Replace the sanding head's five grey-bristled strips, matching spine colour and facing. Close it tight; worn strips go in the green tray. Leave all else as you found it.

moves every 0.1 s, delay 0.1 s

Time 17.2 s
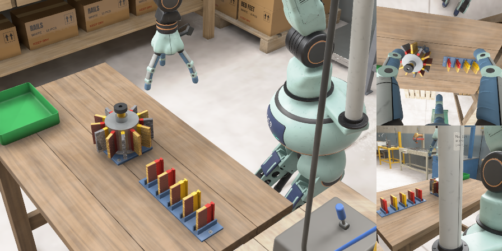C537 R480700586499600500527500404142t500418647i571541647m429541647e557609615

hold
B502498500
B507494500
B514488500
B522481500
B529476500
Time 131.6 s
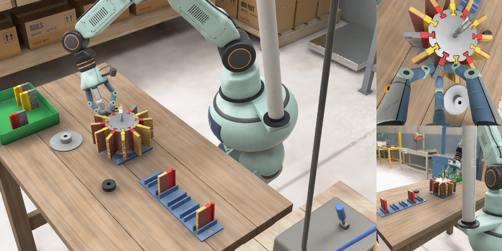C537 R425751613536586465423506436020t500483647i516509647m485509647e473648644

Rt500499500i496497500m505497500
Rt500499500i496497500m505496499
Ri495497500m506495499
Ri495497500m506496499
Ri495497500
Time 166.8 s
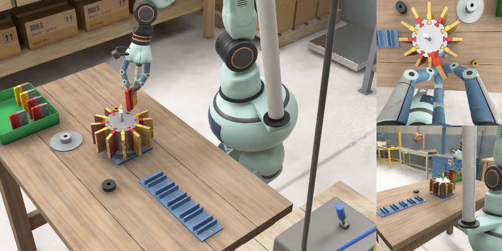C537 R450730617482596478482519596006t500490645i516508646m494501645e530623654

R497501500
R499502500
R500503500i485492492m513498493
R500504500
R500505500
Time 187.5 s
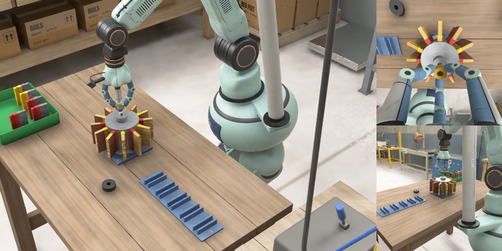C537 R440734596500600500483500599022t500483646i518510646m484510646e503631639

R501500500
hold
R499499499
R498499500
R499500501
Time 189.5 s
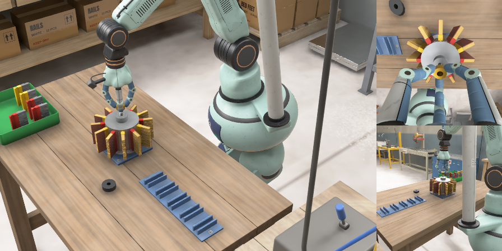C537 R440734596500600500483500599022t500483646i518510646m483510646e503631639

R500502500
R500502500
R500502500
R500502500
R500502500
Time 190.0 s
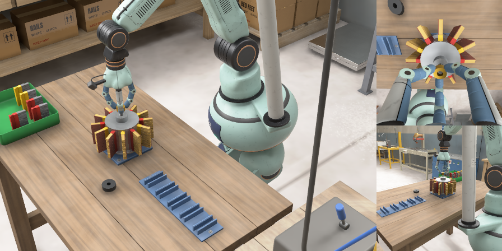C537 R440736596500600500483500599022t500483646i518510646m483510646e502631639

R500502500
R500502500
R500502500
R500502500
R500502500
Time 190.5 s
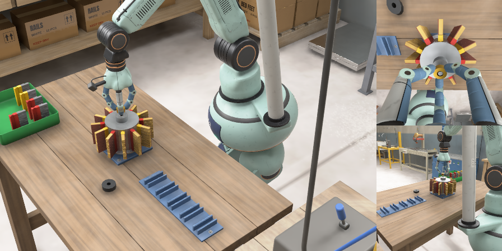C537 R440737596500600500483500599022t500483646i518510646m483510646e502631639

R500502500
R500502500
R500502500
R500503500
R500503500
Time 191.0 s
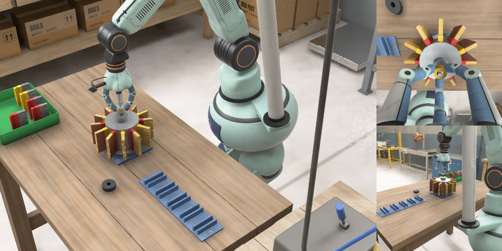C537 R440738596500600500483500599022t500483646i518510646m483510646e501631638

R500502500
R500502500
R500502500
R500502500
R500502500
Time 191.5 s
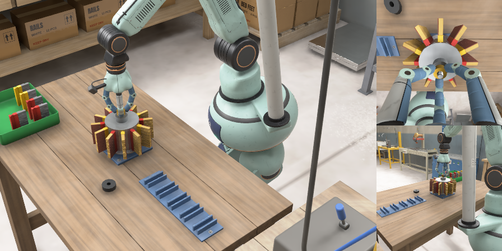C537 R440739596500600500483500599022t500483646i518510646m483510646e501632638

R500502500
R500502500
R500502500
R500502500
R500502500
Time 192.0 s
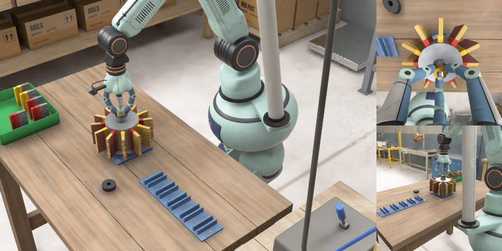C537 R440741596500600500483500599022t500483646i518510646m483510646e500632638

R500502500
R500503500
R500503500t500510496i487493494m513492494
R500503500t500512495i485492492m514491493
Rt500513494i483491491m516490492
hold
R500502500i484491492
hold
R500500500
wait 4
Rt500511495i486492493m513491493
Rt500509497i489493495m511492495
hold
Rt500509496
Rt500511495i487493493m513492493
Rt500512494i485492492m515491492
Rt500509496i488493494m512493494
Rt500503499i496497499m504497499
Rt500499500i501500500m499500500
R500499500t500497500i503502500m497501500
R500497500t500495500i504503500m495502500
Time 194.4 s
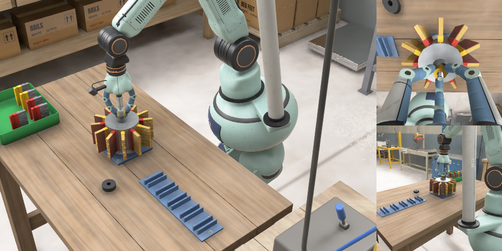C537 R440741596500600500483500599024t500482647i519510646m482511647e500632638

R500488499500499500500t500481499i515509499m485508499
R500478498500497500500t500472499i524514500m477513499
R499470493500488500500t500474500m479512500
R498469487500478500500t500485500i512507500
R497483479500465500500
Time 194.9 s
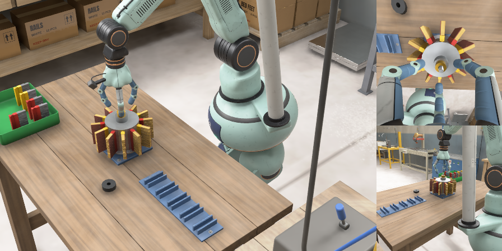C537 R440730594500600500471500596078t500453647i541524646m460523647e504630639

R496500474500456500500t500499500
R495511472500452500500
R496516472499451500500
R496518471499449500500
R496517471499450500500
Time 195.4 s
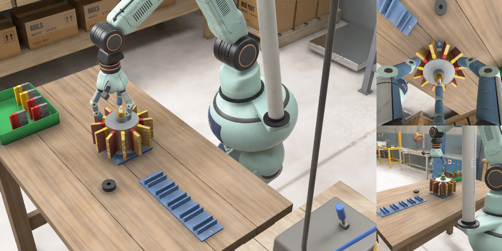C537 R438732580500600500409500541083t500450647i543525646m457525647e497635631

R496517471500450500500
R496517471499450500500
R496517471499449500500
R496517472499450500500
R496517472499450500500
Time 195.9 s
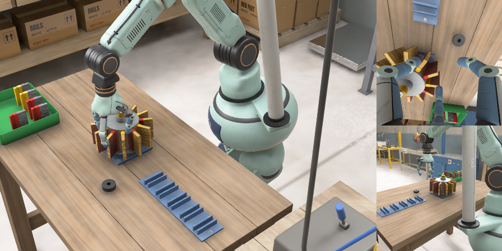C537 R436741564500600500413500450083t500450647i543525646m456525647e490643619

R497518471499450500500
R497520472499451500500
R497524474499454500500
R497533480499464500500
R498539486499475501500
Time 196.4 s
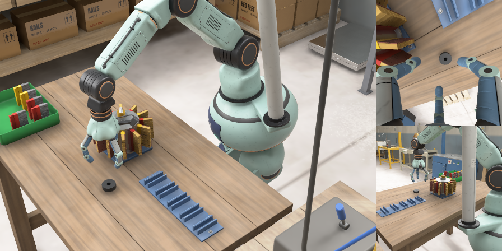C537 R434753549500600500485500401083t500450647i543525646m456525647e484655608

R499535493499486501500
R500527497
R500514500500499500500
hold
R500500500
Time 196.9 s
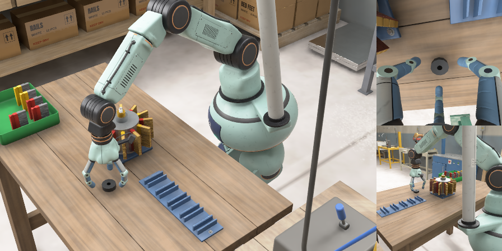C537 R434767547500600500503500400083t500450647i543525646m456525647e481660604

hold
R500501500t500506500i495497500m505498500
R500508499t500512500i490494500m510495500
R501516498t500512500i490494500m511494500
R501516499t500512500i490494500m511494500
R500512500t500512500i490494500m511494500
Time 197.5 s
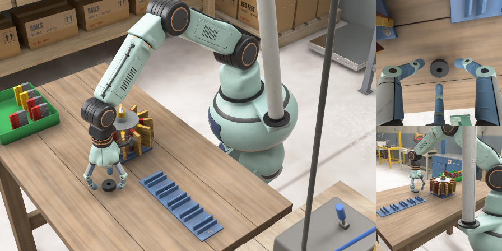C537 R434771546500600500503500400062t500461647i534520646m465520647e480663602

Rt500512500i490494500m511494500
R500502500t500511500i490494500m511494500
Rt500506500i496498500m505497500
Rt500503499i497498499m504497498
Rt500509496i489494495m512493494
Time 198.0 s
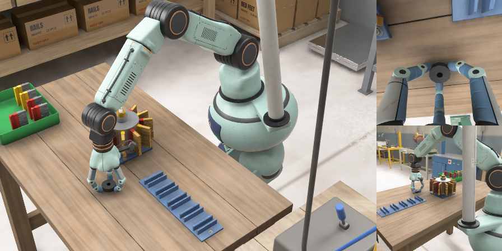C537 R434773546500600500503500400040t500474648i525514647m475515648e480664602

Rt500515493i481489491m520488490
Rt500517492i479488489m521487489
Ri480488490
R500498500
R500489500
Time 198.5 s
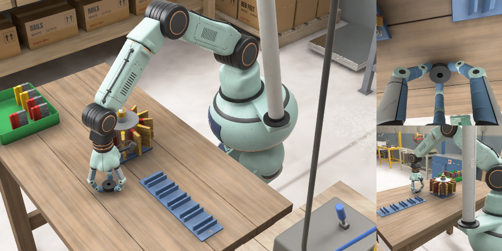C537 R434774546500600500503500400037t500475646i524514646m477514646e480664602

R500478501500499501500
R500466504499495501500
R501458510500489500500
R502458519500479499500
R503462528500470499500
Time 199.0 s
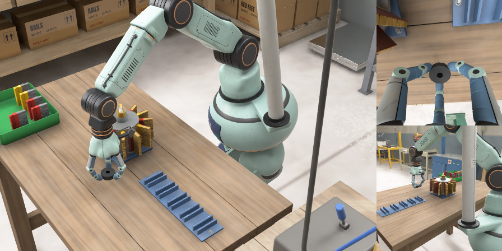C537 R434758549499600500515500401037t500475646i524513646m477514646e484653609

R504467536500462500500
R504472540500458500500
R505475541500456500500
R505476541501455500500
R504476542501454500500
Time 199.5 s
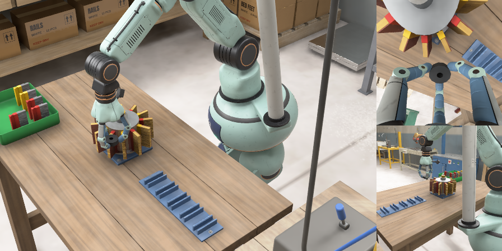C537 R437742570499600499578500438037t500475646i524513646m477514646e493639626

R504476541501455500500i479490490
R504476540500456500500
R504478539500458500500
R504485532501465500500
R503493524501473500500
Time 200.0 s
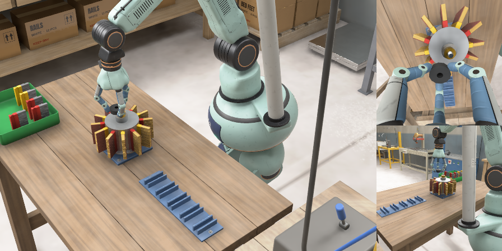C537 R439729591499600499599501513037t500475646i524514646m477514646e503631639

R502504515501483499500
R500512507501492499500
R500510502501497500500
R500504501
hold
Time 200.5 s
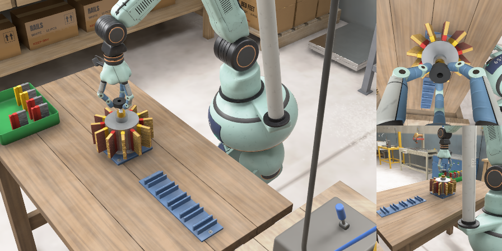C537 R439732597500600500594500535037t500475646i524514646m477514646e503630640

R500500500
hold
R500502500
R500503500499500500500
R500504500
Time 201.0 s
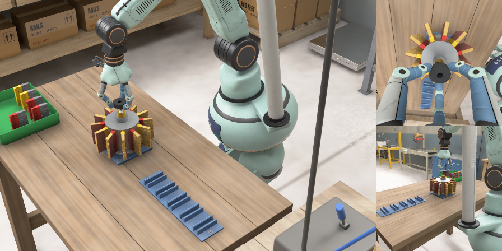C537 R440733597500600500594500535037t500475646i524514646m477514646e503630640

R500505500
R500505500
R500506500
R500506500t500515494i480488490
R500505500
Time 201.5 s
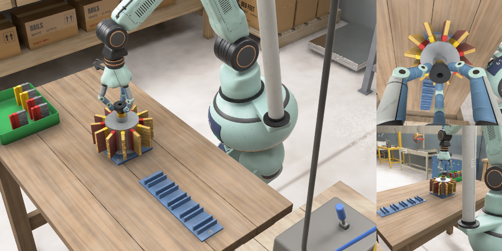C537 R440736597500600500594500535037t500475646i523514646m476514646e502631639

hold
R499500500
hold
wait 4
R499500500500510500500
R499500500500522500500
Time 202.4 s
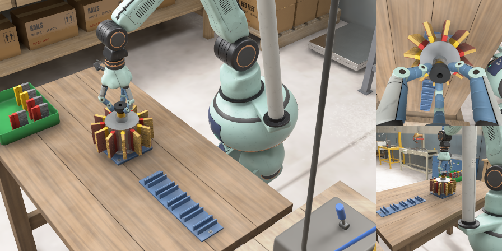C537 R440736597500600500595500530037t500475646i523514646m477514646e502631639

R499500500500536500500
R499500500500547500500
R499500500500554500500
R499500500500557500500
R499500499500557500500
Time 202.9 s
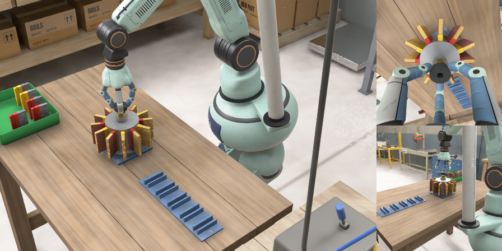C537 R440736597499600499585500448037t500475646i524514646m477515646e502631639

R499500499500558500500
R499500499500557500500
R499500499500558500500
R499500499500558499500
R499500499500558499500i478491491m518487491
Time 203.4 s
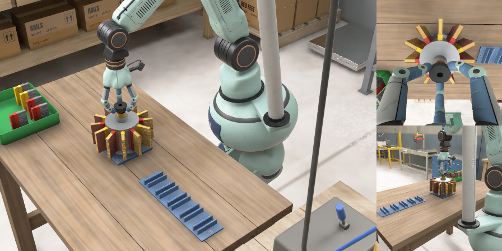C537 R440736597500600500495500400037t500475646i525512646m478514646e502631639

R498500499500557500500
R498500499500557501500
R498500499500557500500i477492490m517487491
R498500499500558500500
R498500499501558500500
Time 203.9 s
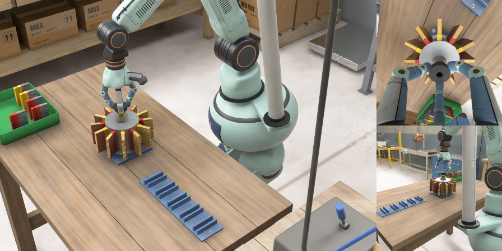C537 R440736597500600500410500455037t500474647i525512646m478513646e502631639

R498500499501557500500
R498500499500557501500
R498500500500557501500
R498500500500558500500i480493491
R498500500500558500500
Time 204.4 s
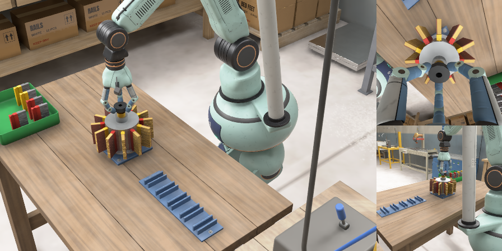C537 R440736597501600500417500556037t500473647i523513645m476512646e502631639

R498500500501557501500
R498500500501558501500
R498500500500557500500t500518493i481491492m521490490
R498500500500558500500
R498500500501556500500
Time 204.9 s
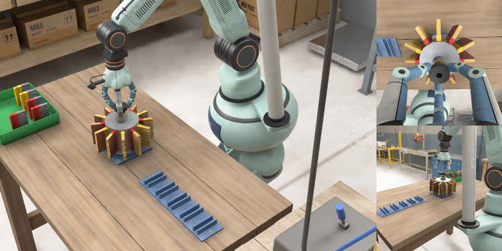C537 R440736597500600499509501600037t500474646i522514645m476513647e502631639

R499500501501552500500
R499500501501542500500
R499500501500528500500
R499500500500514500500t500516493i481489491
R499500501500505500500
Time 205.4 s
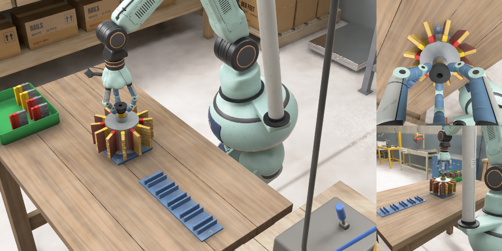C537 R440736597500600499566500575037t500475646i523514646m476514647e502631639

hold
hold
R500500500
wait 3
R499500500500499500500t500509496i488493495m513492494
R499500501500498500500t500502499i498499499m502499499
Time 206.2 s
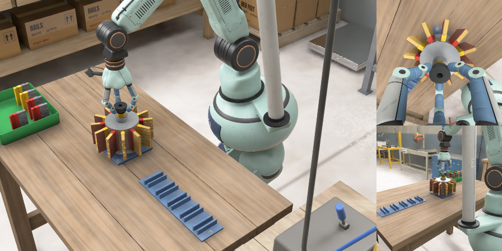C537 R440736597500600499567500575037t500475646i523514646m476514647e502631639

R499500501500498500500t500498500i501501500m499501500
R499500500500497500500t500496500i503502500m497502500
R499500500500489500500t500492500i506503500m495503500
R500500500500479500500i507503500m496503499
R500500500500465500500i504501500
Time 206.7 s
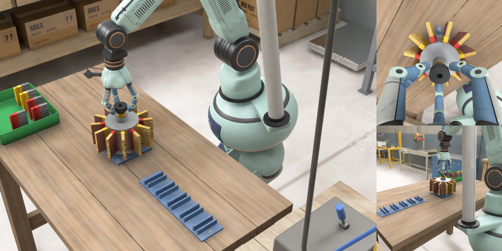C537 R439736597500600500552500585051t500467646i528517646m470517647e502631639

R500500500500453500500m499501500
R500501500499447500500
R500501500499445500500m501500500
R500500500500443500500
R500500500500444500500
